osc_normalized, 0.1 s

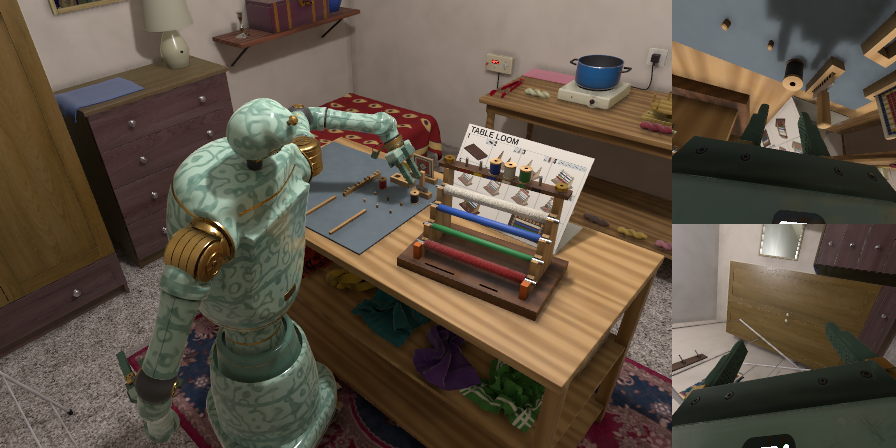R -229 -270 667, -79 45 41, -14 52 -85, 110. L 305 612 890, 56 -8 -83, 13 99 -1, 42. Base. Camera 798 -874 1767, -40 73 -56, 90 44 -7

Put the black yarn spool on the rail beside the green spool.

[0.000, 0.000, 0.000, 0.000, 0.000, 0.000, -1.00, 0.001, 0.013, -0.022, 0.002, -0.020, -0.009, 0.24, 0.000, 0.000, 0.000]
